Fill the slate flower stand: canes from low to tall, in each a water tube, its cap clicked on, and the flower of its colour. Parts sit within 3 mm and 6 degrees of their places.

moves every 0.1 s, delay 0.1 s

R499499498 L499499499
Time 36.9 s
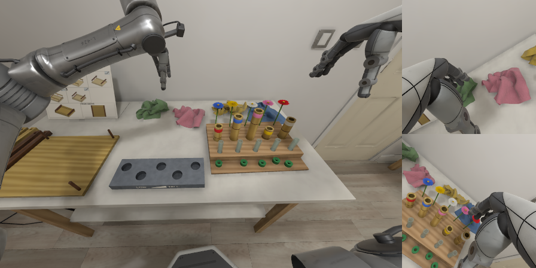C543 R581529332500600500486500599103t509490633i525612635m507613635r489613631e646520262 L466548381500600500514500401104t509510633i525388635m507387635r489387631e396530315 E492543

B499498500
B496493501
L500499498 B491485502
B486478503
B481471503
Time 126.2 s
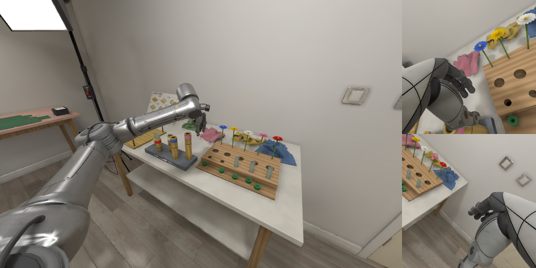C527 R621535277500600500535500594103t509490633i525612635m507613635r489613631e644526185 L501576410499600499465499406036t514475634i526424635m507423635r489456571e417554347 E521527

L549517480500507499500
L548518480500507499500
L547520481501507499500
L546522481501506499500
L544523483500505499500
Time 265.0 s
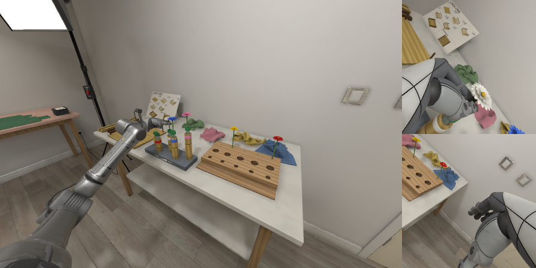C527 R621535277500600500535500594103t509490633i525612635m507613635r489613631e644526185 L451573434591524534538487408000t517459635i518444636m507452571r489454562e391602319 E521527

L499499499t501495499i500503499
L498499498t500501500i500499500
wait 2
Lt500499499i500497500
Lt500500499i499496501
Lt500503499i499490500m500500501
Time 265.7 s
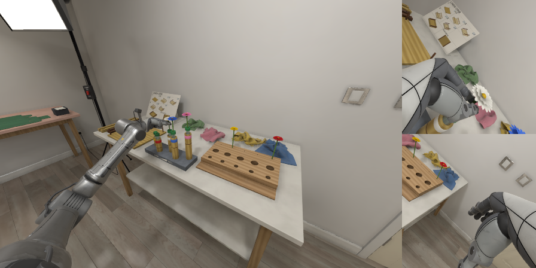C527 R621535277500600500535500594103t509490633i525612635m507613635r489613631e644526185 L451573434591524534538487408000t516463635i519445635m507452571r489454562e390602318 E521527

Lt499507499i498483499m500501505r500501504
Lt499506500i498488499m500500506r500501506
Lt500502500i499494500m500500502r500502507
L499499499t500502500i500498500m500500502r500501505
L494499497t499504500i499496500m499500502
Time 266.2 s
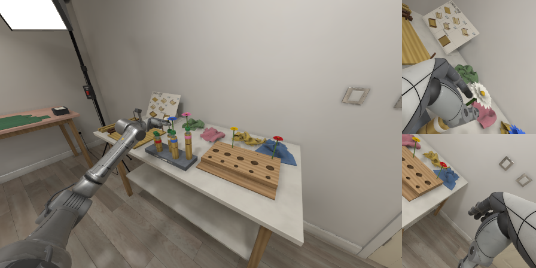C527 R621535277500600500535500594103t509490633i525612635m507613635r489613631e644526185 L451573434591524534538487408011t515468634i517430635m507453575r489456569e390602318 E521527

L487499494t499507500i500493500
L478497490m500500502
L472494486i500497500m500500502
L474486480m500500502
L483477476
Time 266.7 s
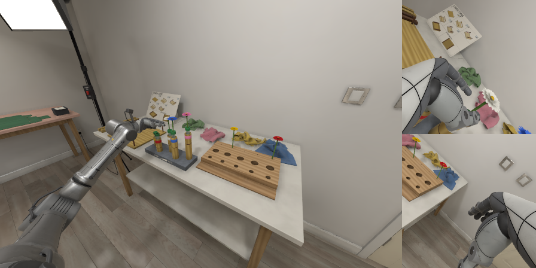C527 R621535277500600500535500594103t509490633i525612635m507613635r489613631e644526185 L441572429591524534538487408021t514475634i517424635m507453579r489456571e384601314 E521527

L497468473m500500501
L511463471500500501500
L524463471
L534466472501500500500
L542472475501501500500
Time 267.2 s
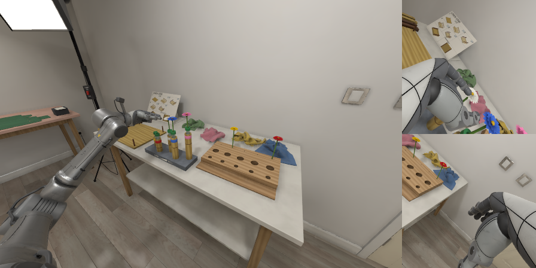C527 R621535277500600500535500594103t509490633i525612635m507613635r489613631e644526185 L445555416590524535539487409021t514475634i517423635m507453580r489456571e378596310 E521527

L546476478501501500500
L549481481501501501500
L551485482
L552489484501500500500
L553492485501500500500e530501525
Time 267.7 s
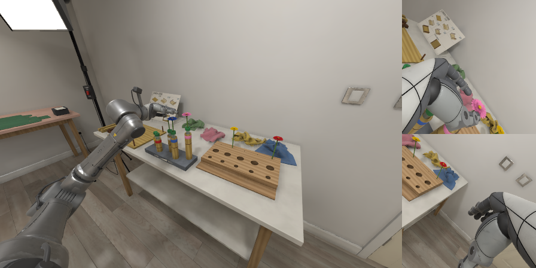C527 R621535277500600500535500594103t509490633i525612635m507613635r489613631e644526185 L470545405590524535539489409021t514475634i517423635m507453580r489456571e386594320 E521527

L554495487502500500500e534500525
L553498489
L553501490
L554503491501501501500
L554506492
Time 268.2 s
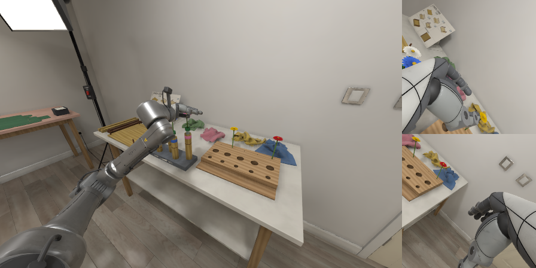C527 R621535277500600500535500594103t509490633i525612635m507613635r489613631e644526185 L498544400590524536539491409021t514475634i517423635m507453580r489456571e405595333 E521527

L553508493501500500500e544505515
L553510494501500500500e544506512
L552512495501500500500e544506509
L551514496501500500500e544508505
L551516497501500500500e543508503
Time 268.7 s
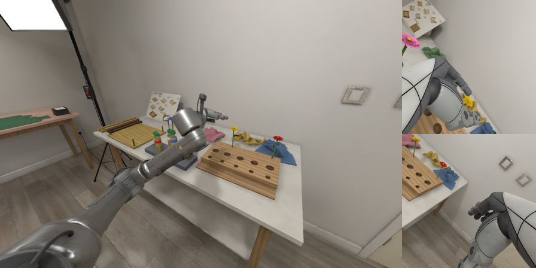C527 R621535277500600500535500594103t509490633i525612635m507613635r489613631e644526185 L529550397590525537539493408021t514475634i517423635m507453580r489456571e432598341 E521527

L550518498502500500500e542508500
L549520499e540508498
L548521500501499500500e539508496
L547524501e538508495
L546526502501500500500e536508493
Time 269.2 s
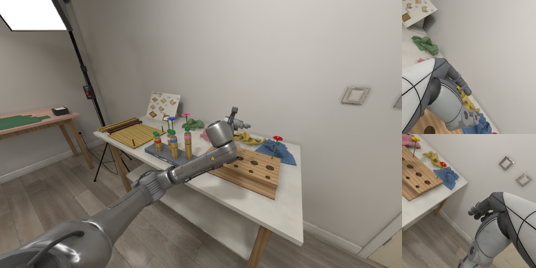C527 R620535277500600500535500594103t509490633i525612635m507613635r489613631e644526185 L553560397589525538540495409021t514475634i517423635m507453580r489456571e449602341 E521527

L545528503501500500500e534507491
L543529505501500500500e533506490
L542531506501500500500e532506489
L540534508501500500500e531505489
L538535510e531503489
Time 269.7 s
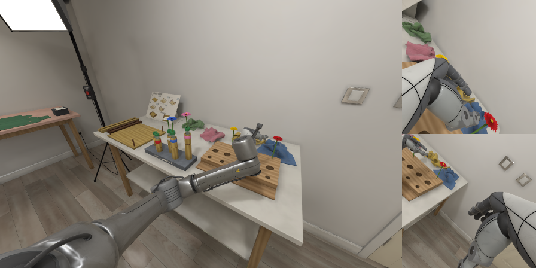C527 R620535277500600500535500594103t509490633i525612635m507613635r489613631e644526185 L577576400589525538540497408021t514475634i517423635m507453580r489456571e467605336 E521527

L534532512501499500500e530500490
L529528512
L521519510
L513510508500500500500
L505503504
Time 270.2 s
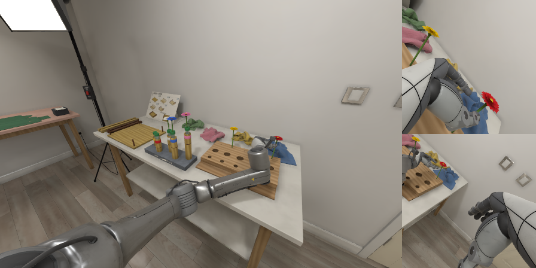C527 R620535277500600500535500594103t509490633i525612635m507613635r489613631e643526185 L594590406589525539540499409021t514475634i517423635m507453580r489456571e482604331 E521527

hold
hold
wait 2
L498499501
L497499501
hold
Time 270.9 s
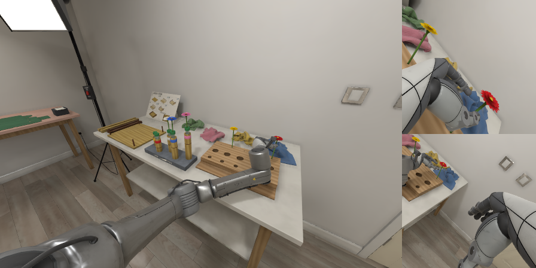C527 R620535277500600500535500594103t509490633i525612635m507613635r489613631e643526185 L594590406589525539541499409021t514475634i517423635m507453580r489456571e483604331 E521527

hold
hold
L502499501t501497500i500503500
L506500503t501495500i500504500
L512502505i500504500
L516503506t501496500i500505500
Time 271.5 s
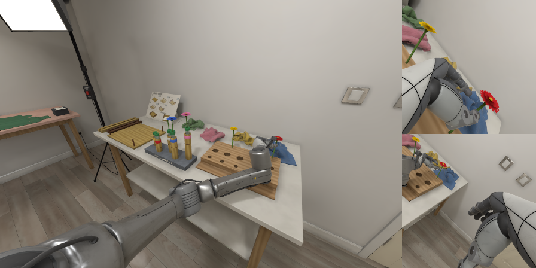C527 R620535277500600500535500594103t509490633i525612635m507613635r489613631e643526185 L596591408589525539541499409016t515472634i517426635m507453580r489456571e484603331 E521527

L514503506t501497500i500504500
L509502504t501497500i500505500
L503500501t501497500i500505500
L500499499t501497500i500505500
Lt500497500i500505500
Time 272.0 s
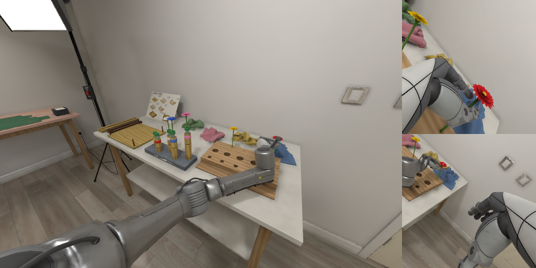C527 R620535277500600500535500594103t509490633i525612635m507613635r489613631e643525185 L601592410589525539541499409007t516467634i517434636m507453580r489456571e491600329 E521527

Lt500497500i500505500
Lt501497500i501505500
Lt501496500i501505500
Li501505500
Lt500497501i500505500
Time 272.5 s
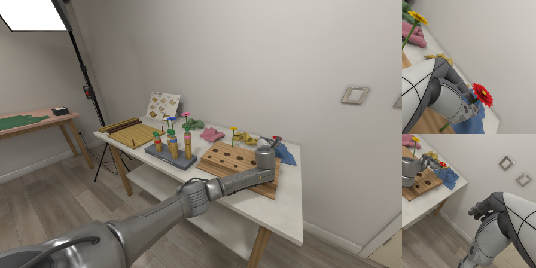C527 R620535277500600500535500594103t509490633i525612635m507613635r489613631e643526185 L601592410589525539541499409000t517462634i518441636m507453580r489456571e491600329 E521527

Lt500496500
Lt500498499i500504499
Lt500494497i501507497m500500497r500500498
Lt500494498r500500497
Lt501492498i501507498m500500496r500500497
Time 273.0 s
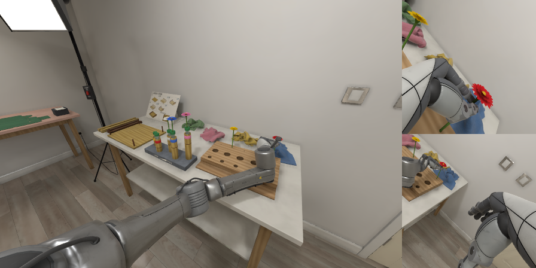C527 R620535277500600500535500594103t509490633i525612635m507613635r489613631e643526185 L601592410589525539541499409000t517461634i518444636m507453578r489456570e491600329 E521527

Lt501492498m500500497r500500497
Lt500493498i501508498m500500497r500500497
Lt500493498m500500497r500500497
hold
L497498498t500493498m500500497r500499498
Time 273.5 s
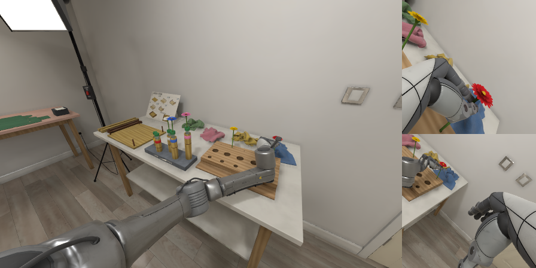C527 R620535277500600500535500594103t509490633i525612635m507613635r489613631e643526185 L601592410589525539541499409000t517461634i518444636m507453573r489456565e491600329 E521527

L497497497
L497492497
L498485498e500492505
L498473500e500486508
L495462502e501482509
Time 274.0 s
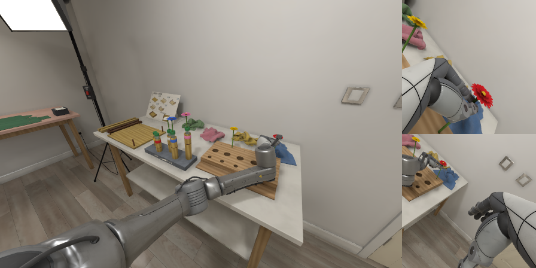C527 R620535277500600500535500594103t509490633i525612635m507613635r489613631e643525185 L601588409589525539541499409000t517461634i518444636m507453571r489455563e490599330 E521527

L488454504500499500500e498481511
L480451506500498500500e494481513
L471453508500495500500e490483514
L465456508500493500500e488485513
L460460508500492500500e486488512
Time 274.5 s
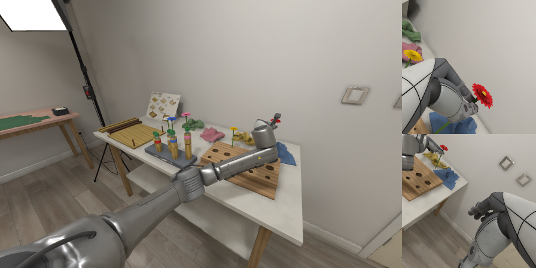C527 R620535277500600500535500594103t509490633i525612635m507613635r489613631e643526185 L592566412587525543545499411000t517461634i518444636m507453571r489455563e487591336 E521527

L458463508500492500500e485490511
L455466508500491500500e484491510
L454469508500490500500e483492509
L452471508501490500500e482492509
L451473507501490500500e482494508
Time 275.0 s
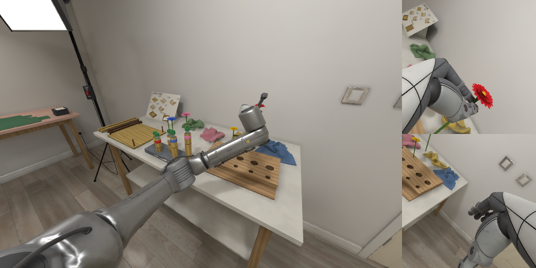C527 R620535277500600500535500594103t509490633i525612635m507613635r489613631e643526185 L569548417579525556558499419000t517461634i518444636m507453571r489455563e478586342 E521527

L450474507500490500500e481493508
L449476507500490500500e481492508
L449477507500490500500t500493498m500499499r500499499e480493507
L448479507500490500500t500493498e480494506
L447481506500489500500t500493498e481495505
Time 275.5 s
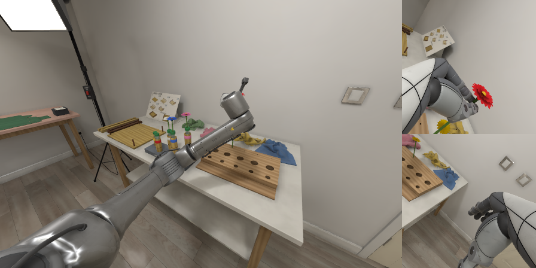C527 R620535277500600500535500594103t509490633i525612635m507613635r489613631e644526185 L541534422567525570572499431000t517461634i518444636m507452570r489454563e465582347 E521527

L447482506501489500500t500493498e479494505
L447483506501489500500t500493498e478494505
L446484506500489500500t500493498e478494504
L445485506500489500500t500493498e478495503
L446486506500489500500t500493498e477493503
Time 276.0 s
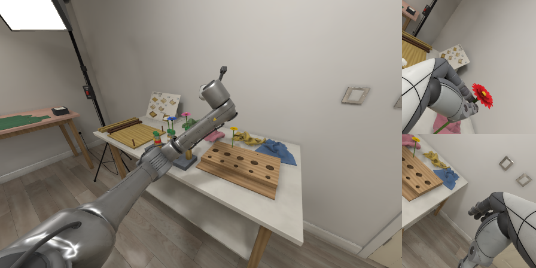C527 R620535277500600500535500594103t509490633i525612635m507613635r489613631e644526185 L516527425555524580583499444000t517461634i518444636m507452570r489454562e455579349 E521527

L446488506500489500500t500493498e477495502
L446489505500490500500t500493498e476496501
L445491505500490500500t500493498e475497500
L444492505500489500500t500493498i501507498e475497499
L444494505501489500500t500493498e474498498
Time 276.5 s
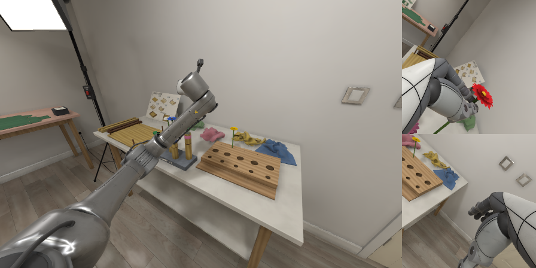C527 R620535277500600500535500594103t509490633i525612635m507613635r489613631e644526185 L487521428539524589592500460000t517461634i518444636m507452570r489454562e442577350 E521527

L445496504501490500500t500493498e474500497
L445499504500490500500t500492498e473501496
L445501504500490500500t500492498e474501495
L445505504500491500500t500492498e473504493
L446509504500491500500t500492498i501506498e473508491
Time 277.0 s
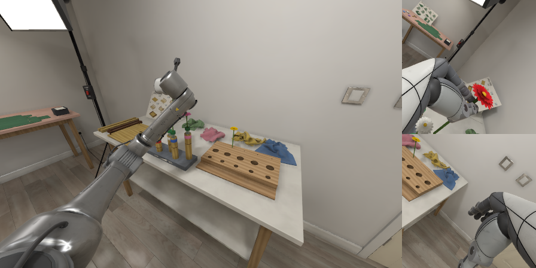C527 R621535277500600500535500594103t509490633i525612635m507613635r489613631e644526185 L455521431522524595598500478000t517461635i518444636m507452570r489454562e425578347 E521527

L448517503500491500500t500492498e472511489
L451524503501491500500t500492497e473515487
L460533502501491500500t500491497e478522485
L470541501500492500500t500491497e484526485
L484545500500495500500t500491498i501504499e489528485
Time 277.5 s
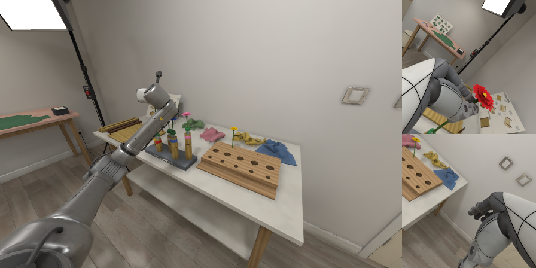C527 R621535277500600500535500594103t509490633i525612635m507613635r489613631e644526185 L434533433508523597600500491000t516462635i518445635m507452570r489454562e414584341 E521527

L493544499t500491498e492527485
L498533498t500491498e496520489
L499521498t500492497e499513493
L500509499t500492497i501506498e501506498
L500503499t500492498e501501500
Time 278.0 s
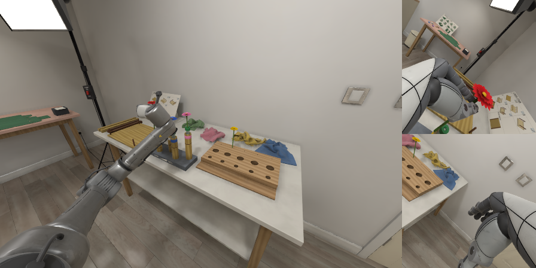C527 R621535277500600500535500594103t509490633i525612635m507613635r489613631e644526185 L431551433505523597600500494000t517461634i518444636m507452570r489454562e409596335 E521527

Lt500492498
Lt500493498
Lt500493498
Lt500493498
Lt500493498
L500499499t500493498
Lt500493498
Lt500493498
Lt500493498
hold
L499501499500500499500
L499503500499500498500
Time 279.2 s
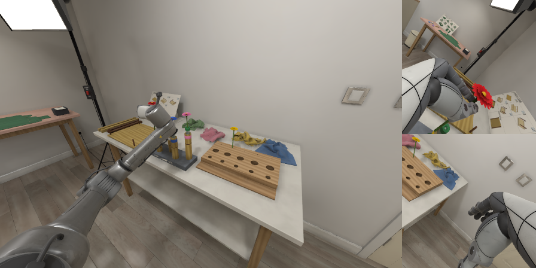C527 R621535277500600500535500594103t509490633i525612635m507613635r489613631e644526185 L431551433505523597600500494000t517460634i519443636m507452570r489454562e409596334 E521527

L499506501498500496500
L499508502497499495500
L499510501498499495500
L499510500499500497500
L499511499499500498500
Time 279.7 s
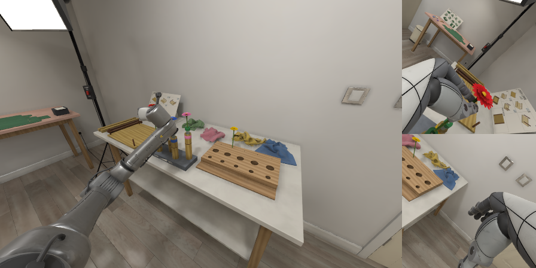C527 R621535277500600500535500594103t509490633i525612635m507613635r489613631e644526185 L431555434506526596600493495000t517460634i519443636m507452570r489454562e411598335 E521527

L499512499
L499516499500500500500e497508494
L499521499e495510492
L499526498e496513490
L499528498e498515489
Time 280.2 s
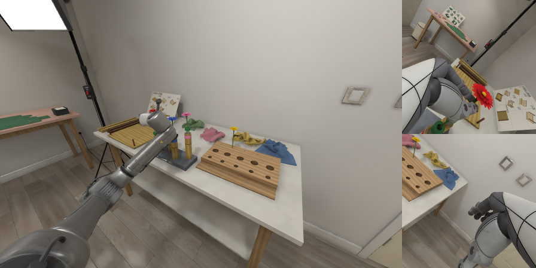C527 R621535277500600500535500594103t509490633i525612635m507613635r489613631e644526185 L431563434507527596600492495000t517460634i519443636m507452570r489454562e410602332 E521527

L499528499e499515490
L499526499e499513491
L500522498e499510492
L500515498
L500508499
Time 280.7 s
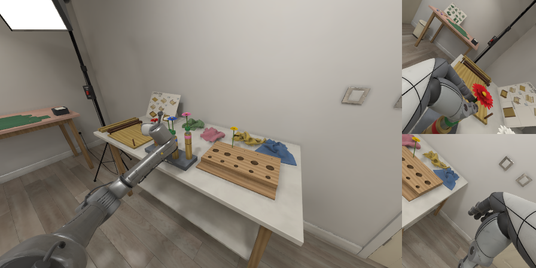C527 R621535277500600500535500594103t509490633i525612635m507613635r489613631e644526185 L431577434507527596600492495000t517460634i519443636m507452570r489454562e409609326 E521527

L499503499
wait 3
L499500499t500496499i500503499
Lt500501500i499500500
Li500499500
L499500499t500501500
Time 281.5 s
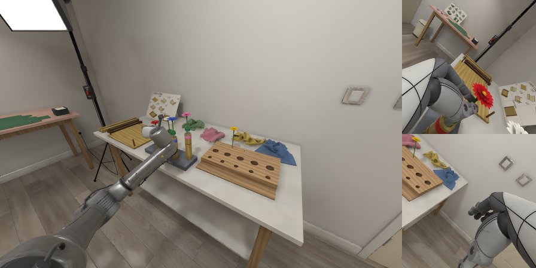C527 R621535277500600500535500594103t509490633i525612635m507613635r489613631e644526185 L431579433507527596600492495000t517461635i518442636m507452570r489454562e409610325 E521527

Lt500501500i501499500
Li500497500
Lt499503500i499491500m500500501
Lt499507499i498483498m500501505r500501504
Li498486498m500500506r500501506
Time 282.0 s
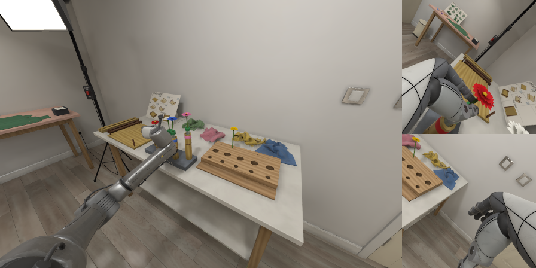C527 R621535277500600500535500594103t509490633i525612635m507613635r489613631e644526185 L431579433507527596600492495002t516465635i518440636m507452571r489454562e409610325 E521527

Lt500502500i499494500m500499504r500502507
Lt500499500i499501501m500500502
Lt500497500m500500502r500501503
L500499498t500502500i500498500m500500502
L499499492t499506500i500493500m500500502
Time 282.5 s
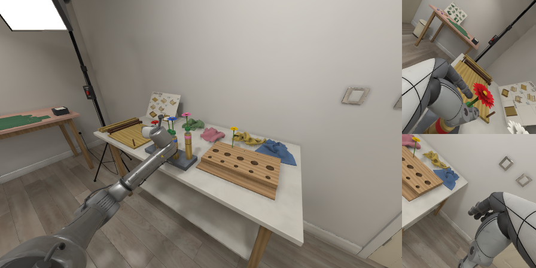C527 R621535277500600500535500594103t509490633i525612635m507613635r489613631e644526185 L431579433507527596600492495010t516468634i517431635m507452577r489457571e409610325 E521527

L499499484t499507500i500492500m500500502
L500498474t499505500
L503497465500501500500m500501502e491509487
L514494460500504500500e493509488
L527492460501507500500e499509492
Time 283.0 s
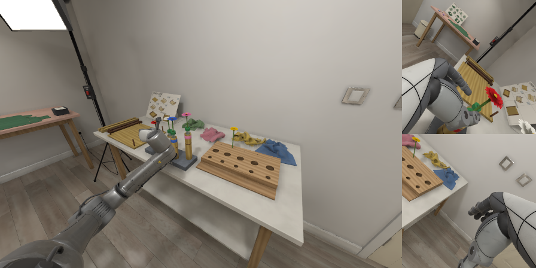C527 R621535277500600500535500594103t509490633i525612635m507613635r489613631e644526185 L432579421508527596599492494021t514475634i517423635m507453580r489457571e406614321 E521527

L538492464501509500500e515515496
L545492469500510501500e528518500
L550492475500511501500e530513504
L552493480501511500500e526507507
L553496485501512500500e525503508
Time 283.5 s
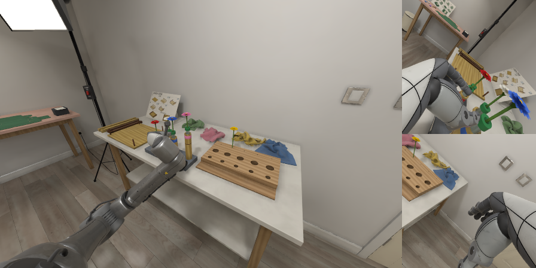C527 R621535277500600500535500594103t509490633i525612635m507613635r489613631e644526185 L457575404526526593597493475021t514475634i517423635m507453580r489457571e416621320 E521527

L554497489501512500500e526502508
L554499494501513500500e526501508
L555500498501513500500e525500508
L555503502501513501500e525499508
L554504506501513501500e524498508
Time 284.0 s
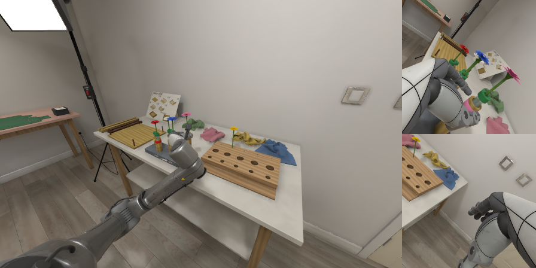C527 R621535277500600500535500594103t509490633i525612635m507613635r489613631e644526185 L484574401543525587590494457021t514475634i517423635m507453580r489457571e426621324 E521527

L552506511501513500500e522497507
L551508516500513500500e520496507
L549511521500513500500e518494508
L547512526501512500500e516493508
L543514531501512500500e515491509
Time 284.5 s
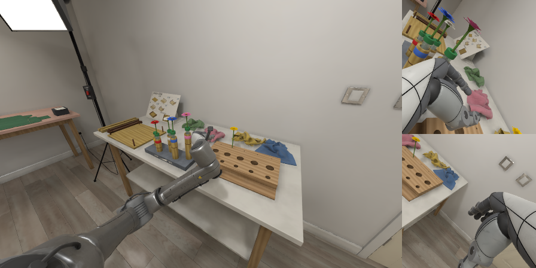C527 R621535277500600500535500594103t509490633i525612635m507613635r489613631e644526185 L512579409560525576579496439021t514475634i517423635m507453580r489457571e438619328 E521527

L540515535501512500500e515490509
L537516537501511500500e516488510
L536515538501510500500e518486511
L534513535500509500500e522485511
L531511530500506500500e525486509
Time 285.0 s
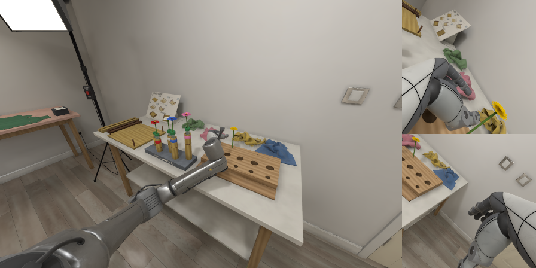C527 R620535277500600500535500594103t509490633i525612635m507613635r489613631e644526185 L535588429574524563565497424021t514475634i517423635m507453580r489457571e449612334 E521527

L523507521
L516505514
L507502507500501500500
L501500502
hold
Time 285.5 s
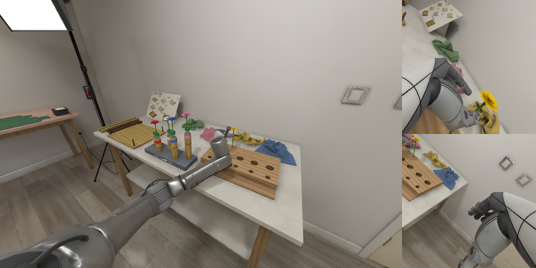C527 R620535277500600500535500594103t509490633i525612635m507613635r489613631e644526185 L543590436576524560563497422021t514475634i517423635m507453580r489457571e456609335 E521527

hold
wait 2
L502500501t501496500i500503500
L505501504501500499500t501494500i500504500
L509503508i500504500
L512504510t501495500i500504500
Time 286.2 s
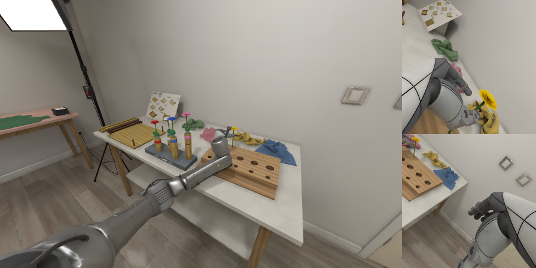C527 R620535277500600500535500594103t509490633i525612635m507613635r489613631e644526185 L545591437576524560563497422017t515472634i517425635m507453580r489457571e458609336 E521527

L511503509t501496500i500504500
L507502506t501496500i500504500
L502501502t501496500i500505500
L500499500t501496500i500505500
Lt501496500i500505500
